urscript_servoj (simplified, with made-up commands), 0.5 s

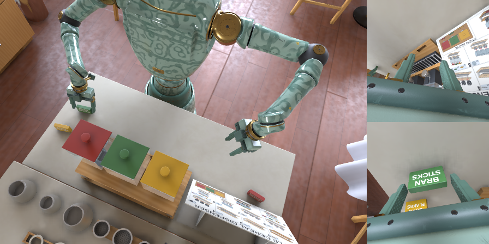R joints 13 49 -33 117 58 -87 58, 409 -278 40, 33 6 -94, -19 98 -1, 87. L joints 59 96 -59 114 127 -75 -20, 396 418 258, 23 -34 -91, 82 57 0, 50. Torso joints 331. Base. Camera 793 318 1153, -42 -10 -90, -38 92 7
right: servoj([0.2286, 0.8546, -0.5840, 2.0410, 1.0127, -1.5261, 1.0074])
right: rq_move(53)
left: servoj([1.0367, 1.6739, -1.0320, 1.9918, 2.2225, -1.3032, -0.3492])
left: rq_move(138)
set_torso([0.331])
set_base([0.000, 0.000, 0.0000])

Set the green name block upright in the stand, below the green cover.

right: servoj([0.2238, 0.8479, -0.5870, 2.0170, 1.0023, -1.4973, 0.9861])
right: rq_move(145)
